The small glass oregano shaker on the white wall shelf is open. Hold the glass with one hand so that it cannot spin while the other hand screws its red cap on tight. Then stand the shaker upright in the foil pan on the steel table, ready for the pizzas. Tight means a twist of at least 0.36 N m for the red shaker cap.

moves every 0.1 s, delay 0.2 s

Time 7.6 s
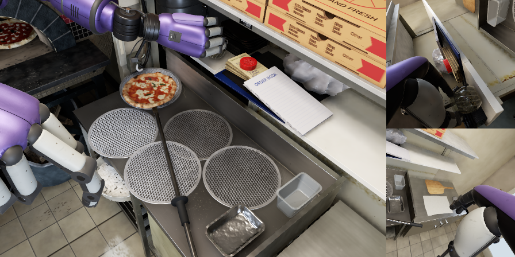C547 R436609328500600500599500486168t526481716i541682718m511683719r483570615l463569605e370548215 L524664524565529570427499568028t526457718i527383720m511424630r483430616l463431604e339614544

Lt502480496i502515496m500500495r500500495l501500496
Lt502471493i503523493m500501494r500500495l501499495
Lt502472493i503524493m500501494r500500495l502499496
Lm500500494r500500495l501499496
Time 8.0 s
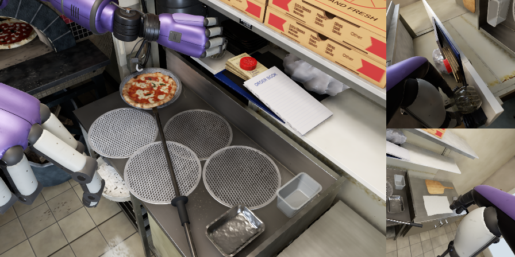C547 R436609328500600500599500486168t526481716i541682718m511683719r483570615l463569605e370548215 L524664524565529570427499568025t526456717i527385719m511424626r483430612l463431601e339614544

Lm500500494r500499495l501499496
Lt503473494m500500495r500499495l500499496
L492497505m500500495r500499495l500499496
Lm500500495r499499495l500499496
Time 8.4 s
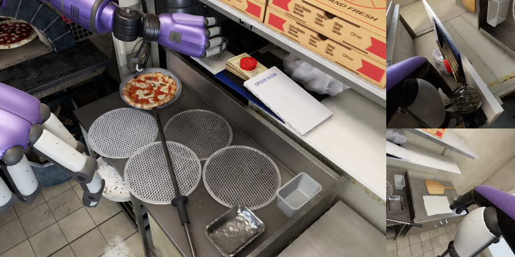C547 R436609328500600500599500486168t526481716i541682718m511683719r483570615l463569605e370548215 L524664524565529570427499568025t526455717i526385719m511424618r483429606l463429596e339614544

Lm500500495r499499495l500499496
Lm500499496r499499496l500499496
Lm500498497r500498497l500499497
R498500500t500505502i501491501m500494500 L492496505
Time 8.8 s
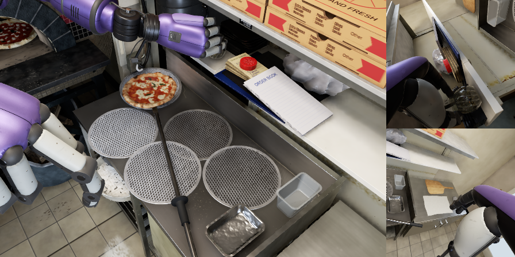C547 R436609328500600500599500486168t526481716i541682718m511683719r483570615l463569605e370548215 L524664524565529570427499568025t526455718i526385719m512424612r483429600l462428591e339614544

R499505500502499500500t500512502i501485501m500488500 L491494503m500498498r500497499l500499499
R501511499504498500500i500486500m500488500 L489492501500500500500
R503517497506496501500t500511500i500489500m500488500 L485490497500501500500t502473493r499498499
R504520496508496502500i500489500m500488500 L483489493500502500500
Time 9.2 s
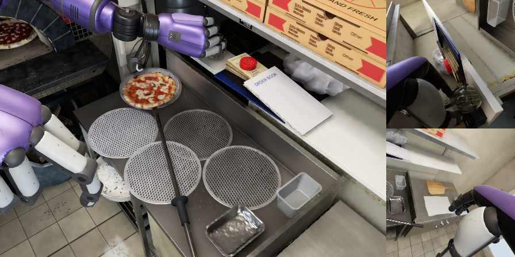C547 R436612328500600502599500488154t526490718i542668719m511672719r483570615l463569605e371550212 L523664523565530570427499568026t526455718i526385719m512421610r483426598l461427589e338614544

R503520497508496502500i500494500m500488500 L481488491500502499500
R503519499508496501500t500505498i500495500m500495500 L481487493500502499500
R503517500507497501500t500506500i500499500 L480488496500502499500
R503518499507497501500t500508501i500494500m500496500r500500498l501500498 L478491495501502500500
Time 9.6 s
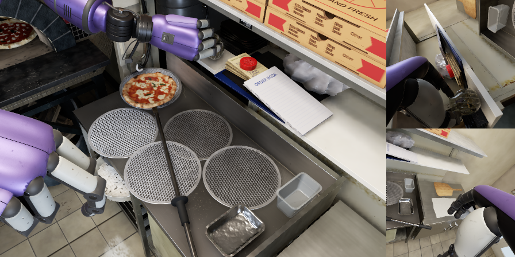C547 R439620328498599512600503494134t526498718i541658719m511659719r483570615l463569605e375559202 L518663518569529566430500572026t526455717i526384719m512421609r482425598l461427589e333610544

R503521497508496501500t500505500i500499500m500497500r500500501l501500499e513533476 L473496489501502501500
R504526496509495502500t500507500i500497500m500497500r500500499l500500498e513538472 L471500483501503502500
R507530496511495502500t500501500i500502500r500500501l500500501 L471495479501505501500
R508535496513494502500t499500500 L467496478501506501500
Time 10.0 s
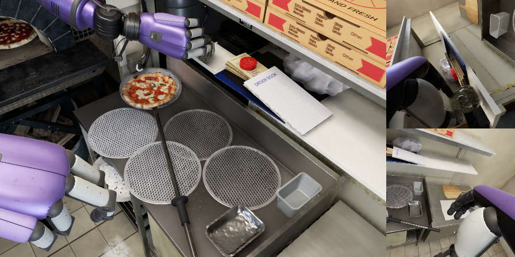C547 R441630327495597522600505501122t527507718i541655719m511657719r483570615l463569604e378569192 L509661513573529562435501576026t526455717i526384719m512421609r482425598l461427589e324602544

R508539496514493503500t500499500 L465498475501506501500
R508540495515493503500 L465499473501507501500
R509540495515493502500e505564467 L471504470501509501500
R510541496515494502500e502563470 L476511467501511501500
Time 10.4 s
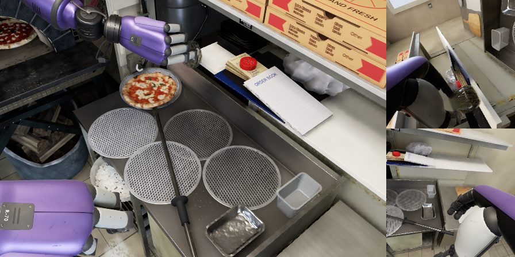C547 R444645327488592538599507514123t526507718i541656719m511656719r483570615l463569605e381590178 L495661502580529553445501583026t526455717i526384719m512421609r482425598l461427589e311598543

R510541497515494502500e501563475 L482517464501512501500
R510541497515494503500 L485521462501513501500
R510540497514495503500 L487524461501514501500
R510539498514496502500 L488524460500515501500
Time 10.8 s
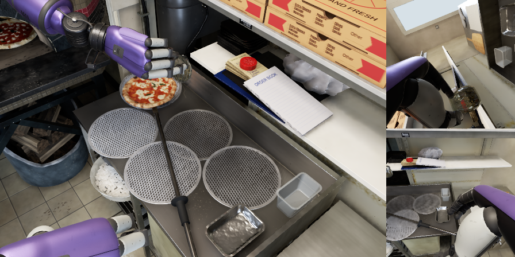C547 R449662327479582554596507527123t526507718i541656719m511656719r483570615l463569605e380613166 L488668485588529537461500592026t526455717i526384719m512421609r482425598l461427589e306604545

R509535501512497501500 L489522464500514501500t501474494i504525493
R507529504510499501500 L491519471500512501500
R506524505508501501500 L492517476500511501500
R506522505507501501500e503527504 L492515477500510500500
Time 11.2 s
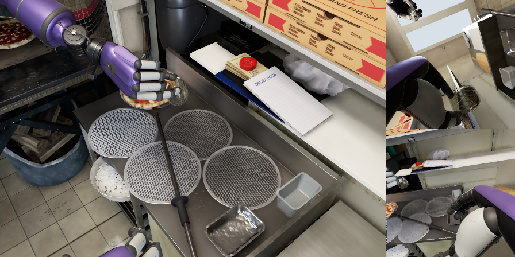C547 R452676328473571565594504535123t526507718i541656719m511656719r483570615l463569605e379633162 L485677468594529519481499598026t525455718i526384719m512421609r482425598l461427589e307616547

R505519506506502501500e504523505 L492513480500509500500
R504516507505502500500 L494512481500508500500
R504516507504503500500 L494512484500507501500
R504515508504502500500 L495511483500507501500
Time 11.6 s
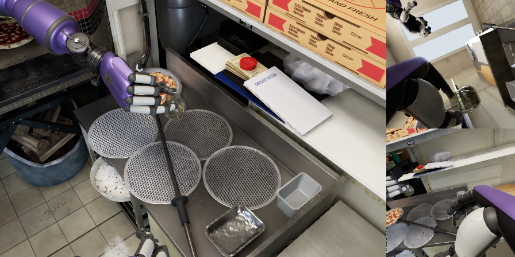C547 R455684331472565571594502535123t526507718i541656719m511656719r483570615l463569605e379642162 L483683457595529506494499600026t525455718i526384719m512421609r482425598l461427589e309626548

R504516510504503501500 L494512481500508500500
R505519513504504501500 L494514478499510500500
R505520516505504501500 L493517474499511500500e534519499
R506523519505505501500 L492520467500514500500e542514499
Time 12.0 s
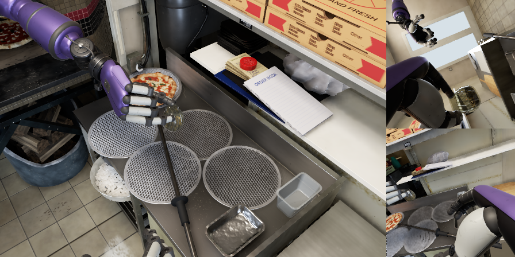C547 R458691335474560575595501532123t526507718i541656719m511656719r483570615l463569605e380648164 L481687449595530496504499600026t525455718i526384719m512421609r482425598l461427589e312633549

R510528522506506501500 L492523462500515500500e547510498
R511533525507507501500 L493524459500515500500e552508496
R511534527508508501500 L492526457500516500500
R510533528508509500500 L492526458500516500500
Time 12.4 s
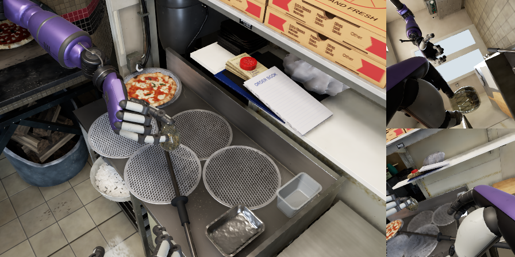C547 R463703344477553581597501526123t526507718i541656719m511656719r483570615l463569605e383660170 L478697432592529476526500597026t525455718i526384719m512421609r482425598l461427589e323637548

R510533527508509500500 L491526458500516501500
R510532526508508501500 L492526457501516501500
R511531525508508501500 L493524457501516501500
R510528523507508501500 L494523460501515501500
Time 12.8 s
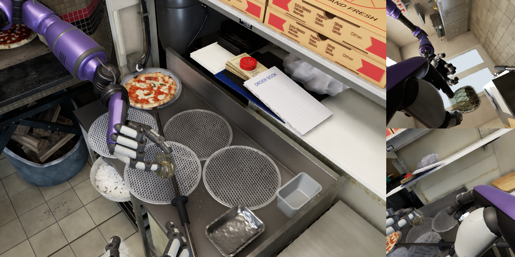C547 R469716356484544588598500518123t526507718i541656719m511656719r483570615l463569605e382684181 L474708412584528454548500588026t525455718i526384719m512421609r482425598l461427589e340640546

R507525520506508501500 L494521465500513501500e558510481
R505518515505507500500 L494516472500511501500e550508482
R503514511504506500500 L496509480501508501500
R502508507503504500500 L497507488502504501500
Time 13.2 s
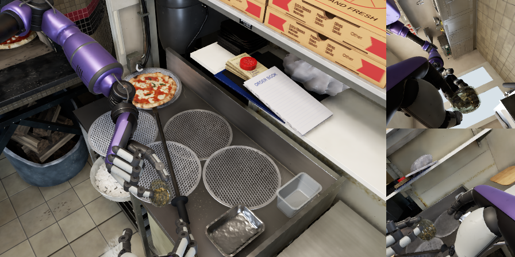C547 R474726365490537593599500510123t526507718i541656719m511656719r483570615l463569605e377704192 L471717396573528438565500576026t525455718i526384719m512421609r482425598l461427589e357644540

R500503504 L498502495
hold
L498498501500500500500
hold
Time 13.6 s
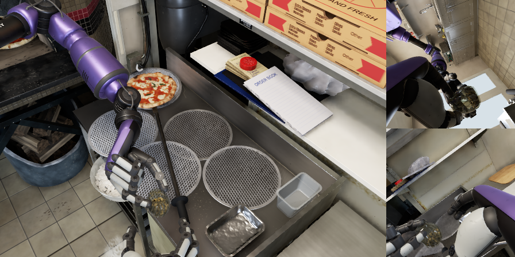C547 R475728366493534594600500507123t526507718i541656719m511656719r483570615l463569605e375710196 L471719392570530435568499574026t525455718i526384719m512421609r482425598l461427589e361644539

hold
L499499501
hold
R495499502
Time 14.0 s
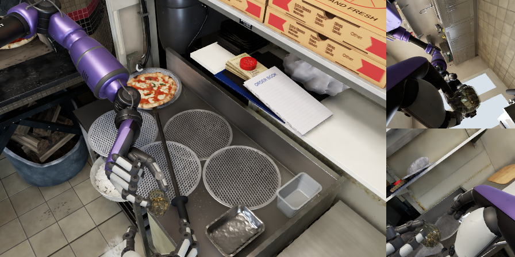C547 R475728366494534594600500507123t526507718i541656719m511656719r483570615l463569605e374711196 L471719392570530435568500573026t525455718i526384719m512421609r482425598l461427589e361644539

R495498502 L499499501
R496499502
L499499500
hold
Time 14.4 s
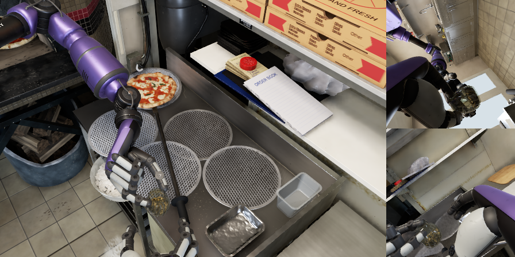C547 R475728366494534594600500506123t526507718i541656719m511656719r483570615l463569605e374712196 L471719393570530435568500573026t525455718i526384719m512421609r482425598l461427589e361644539

hold
R497499507t500504500i500495500m500495500
R497499514
R496500524t500504500i500495500m500495500
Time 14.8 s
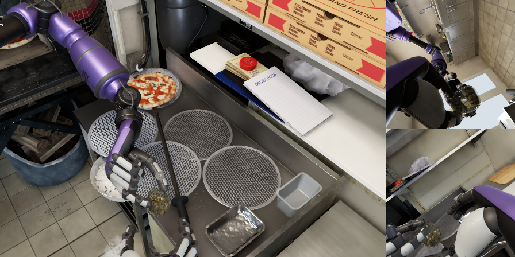C547 R475728367494534594600500507121t526508718i541655719m511656719r483570615l463569605e374712197 L471719392570530435568500573026t525455718i526384719m512421609r482425598l461427589e361644539

R496500530t500504500i500495500m500495500
R495499533t500504500i500495500m500495500
R496498531t500504500i500495500m500495500
R496499525t500504500i500495500m500495500
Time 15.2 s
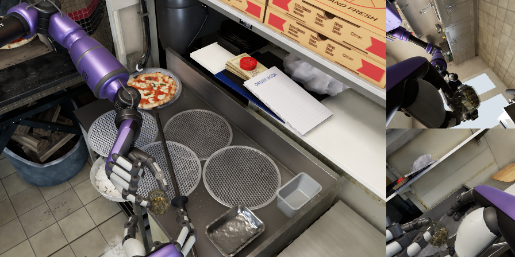C547 R474728379493534594600500508109t527513718i541648719m511648719r483570615l463569605e376715206 L471719393570530435568500573026t525455718i526384719m512421609r482425598l461427589e361644539

R496499520t500504500i500495500m500495500
R497499514t500504500i500495500m500495500
R497499509t500504500i500495500m500495500
Rt500504500i500495500m500495500
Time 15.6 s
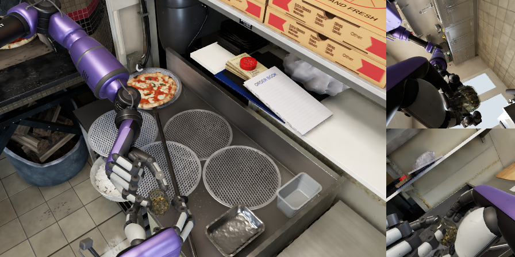C547 R474728387493534594600500507098t527518718i541642719m511642719r483570615l463569605e377718215 L471719393570530435568500573026t525455718i526384719m512421609r482425598l461427589e361644539

Rt500504500i500495500m500495500
Rt500504500i500495500m500495500
Rt500504500i500495500m500495500
Rt500504500i500495500m501495500
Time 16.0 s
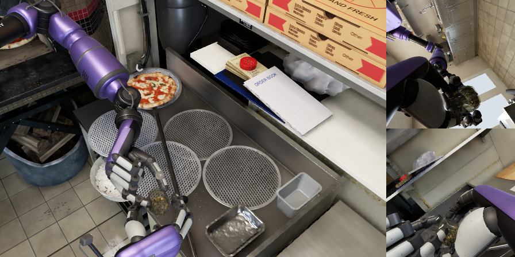C547 R474728388494534594600500507087t527522718i541636719m511636719r483570615l463569605e377719216 L471719392570530435568500573026t525455718i526384719m512421609r482425598l461427589e361644539

Rt500505500i500495500m501495500
Rt500505500i500495500m500495500
Rt500505500i500495500m500495500
Rt500505500i500495500m500495500
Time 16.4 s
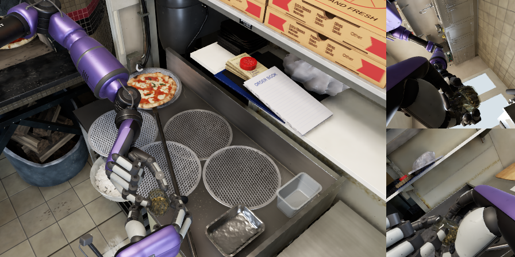C547 R474728388494534594600500507075t527528718i541629719m511630719r483570615l463569605e376719216 L471719392570530435568500573026t525455718i526384719m512421609r482425598l461427589e361644539

Rt500505500i500495500m500500499
Rt500505500i500501500m500501500
Rt500505499i500498499m500496499l501500499 Lt502481496i503519495
Rt501513498i499492499m500491499r500501496l501500496 Lt501493499i501506499
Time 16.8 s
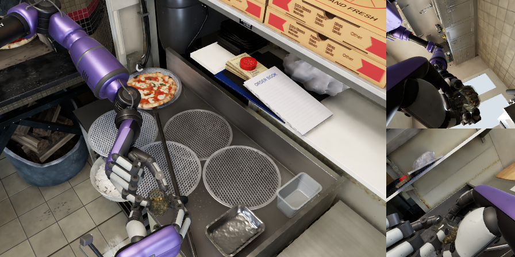C547 R474728388494534594600500507069t527532718i541626720m511629719r483570615l463569605e377719216 L471719393570530435568500573026t525454718i526384719m512421609r482425598l461427589e361644539

Rt501521496i499486498m499486497r500500495 Lt500501500i500499500
Rt501524496i499487498r500500495l501501495 Lt500502500i500498500
Rt501526495i499486497m499486496r500500495l501501496 Lt500503500i500497500
Rm500486496r500501495l501501496 Lt500504500i500497500
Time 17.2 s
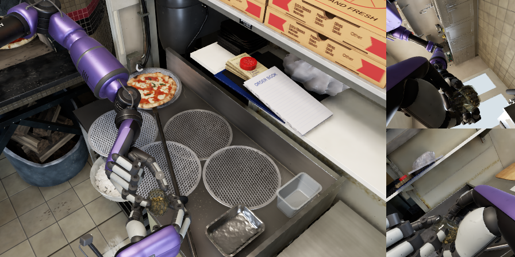C547 R474728388494534594600500507065t526534718i542625720m511626720r483570611l463569600e377719216 L471719393570530435568500573029t525456718i526381720m512421609r482425598l461427589e361644539

Rr500501495l501501496 Lt500511500i500488500m500502509r500500505l501503506
Rt503526495r499501495l500501496 Lt501518500i500480499m500504513r500502507l501502505
Rr499501495l500501496 Lt501523500i500476500m499502515r501503512l501504510
Rr499501495l500501496 Lt501518500i500483500m499500510r501503509l500501506
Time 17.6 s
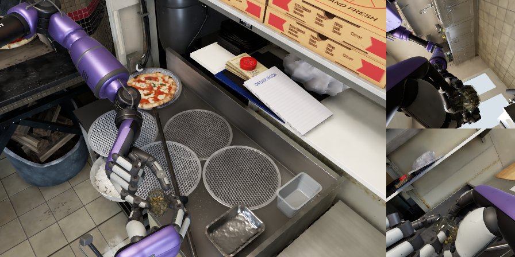C547 R474728388494534594600500507065t526534718i542624719m511626719r483571605l463571595e376719216 L471719393570529435568500573044t525467718i526369720m512424617r482426603l461429593e361644539

Lt500510500i500489500m499499507r500499506l500500505
Rr500502497l500501497 Li500492500m500500504r500500504l500500503
Li500492500r499500503l501500503
Rr500503498l500501498 Lm500500501
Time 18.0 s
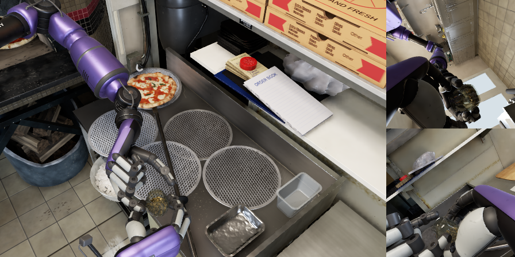C547 R474728388494534594600500507065t526534717i542624719m511626719r483572600l462572591e376719216 L471719393570529435568500574069t526484718i526355720m511424629r483427612l461430600e361644539

Li501493499r500501502l501500502
Rt504526495r499503499 L497497499l501501502
L497494499
L497489501500499500500l501501501
L499484504
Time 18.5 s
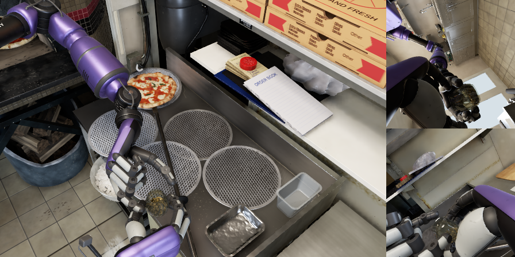C547 R474728388494534594600499507065t526534717i542624719m511625719r483575598l461573589e376720216 L471718393570529435568500574071t526485718i527351719m511424630r483429615l462431603e361644539

R497499501 L503479510500497500500i500501500
L507475516500494500500i499504501
L511473524500491500500
L513470529500490500500
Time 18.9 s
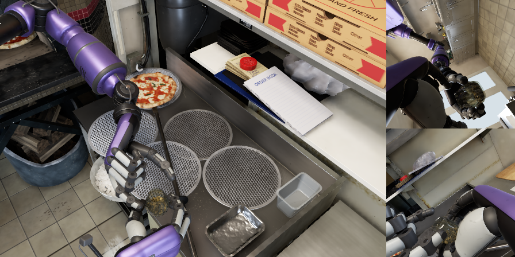C547 R474728388494534594600500507064t527534717i542624719m511625719r482576598l461573589e376719216 L473712396573530438565500576073t526485718i527348719m511424630r483429615l463432604e356642541

L515469533500489500500i500502500
L518469536499488500500
L519470536499487500500
L518470535500487499500
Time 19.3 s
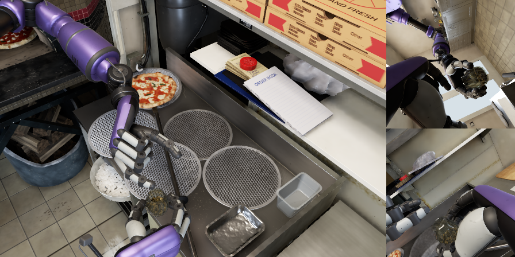C547 R474728388494534594600500507064t527534717i542624719m511625719r482576598l461573589e377719216 L480699409582531451552500586071t526485718i526352720m511424630r483429615l463432604e344639545

L518468535500487499500
L518469536500487499500
L519469536499487499500
L519469535499486499500
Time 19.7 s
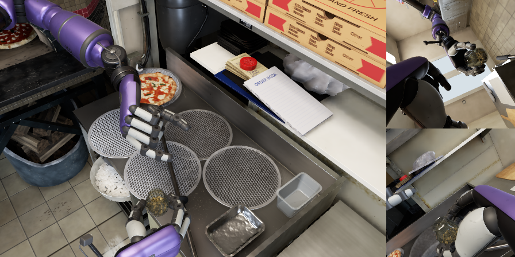C547 R474728388494534594600500507064t527534717i542624719m511625719r482576598l461573589e377719216 L489687425589531467535500594071t526485718i526352720m511424630r483429615l463432604e336638547

L519469535500486499500
L519470535500487499500
L519473536500487499500
L520478538500487499500
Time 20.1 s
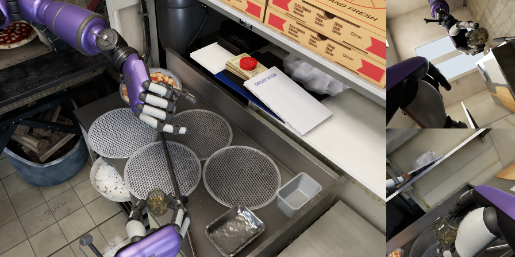C547 R474728388494534594600500507064t527534717i542624719m511625719r482576598l461573589e376719216 L499675442594531485516500599071t526485718i526352720m511424630r483429615l463432604e331637548

L521484539500488499500
L522490541500489499500
L522495542500489499500
L522498542500489499500
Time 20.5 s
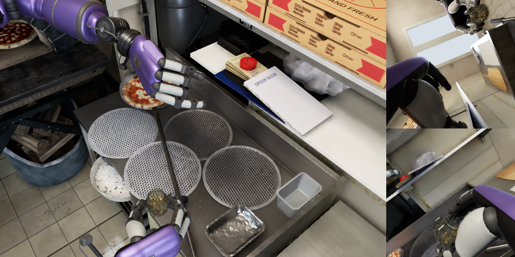C547 R474728388494534594600500507064t527534717i542624719m511625719r482576598l461573589e376719216 L509666459595532502498500600071t526485718i526352720m511424630r483429615l463432604e331636548

L519500537501490499500
L516500532501492499500
L511500524501494500500
L507500516501496500500
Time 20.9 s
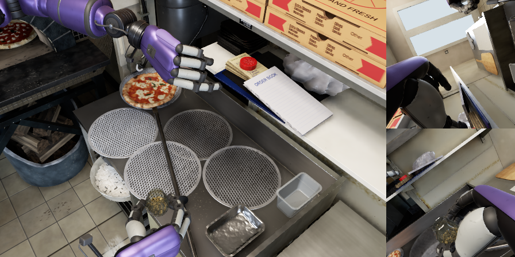C547 R474728388494534594600500506064t527534717i542624719m511625719r482576598l461573589e376719216 L519666476594532515484500599071t526485718i526352720m511424630r483429615l463432604e333636547

L502500508501497499500
Rt504526496i498487498 L499500503
hold
hold
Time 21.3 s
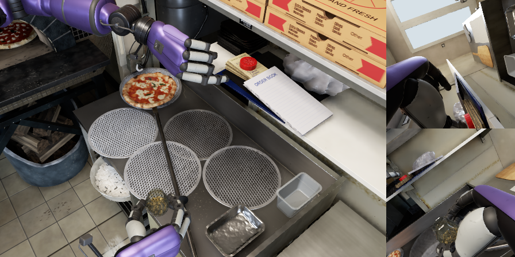C547 R474728388494534594600500506064t527534718i542624719m511625719r482576598l461573589e376719216 L522666483593532520479500598071t526485718i526352720m511424630r483429615l463432604e333636547

L498500500500500500500
hold
L501499501t500496500i500504500
L506500504
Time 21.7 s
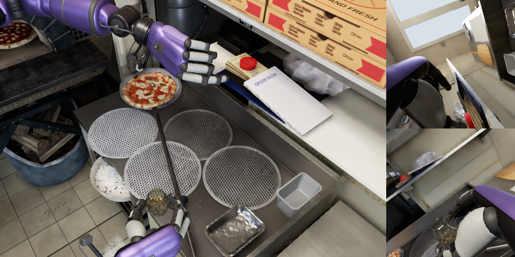C547 R474728388494534594600500507065t528534718i541624720m511625719r482576598l461573589e376719216 L522666483593531520479500598071t526485718i526352720m511424630r483429615l463432604e333636547

L515502508t500496500i500504500
L524503513t500496500i500505500
L529504515t500496500i500505500
L530503517t500496500i500505500
